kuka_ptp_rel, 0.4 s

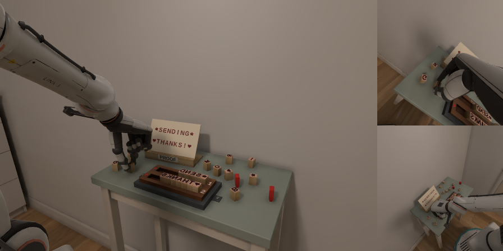R joints -40 -14 135 -26 27 20, 420 292 858, 1 0 -100, 88 47 1, 6, tips 21 47 176, 22 86 178, 9 62 98, -14 58 87, -30 57 79. Torso joints 352. Base. Camera 115 -397 1238, 60 73 -33, 77 -64 -3

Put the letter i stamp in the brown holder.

PTP_REL {A1 8.14, A2 -1.32, A3 -4.52, A4 9.19, A5 8.74, A6 -17.80}
GRIP(0.0)
SET_thumb({thumb_x 0.4, thumb_y 2.6, thumb_z -0.9})
SET_index({index_x 0.5, index_y -2.3, index_z -0.9})
SET_middle({middle_x 0.2, middle_y 0.3, middle_z -5.0})
SET_ring({ring_x -0.3, ring_y 1.3, ring_z -5.4})
SET_little({little_x -0.1, little_y 1.8, little_z -4.9})
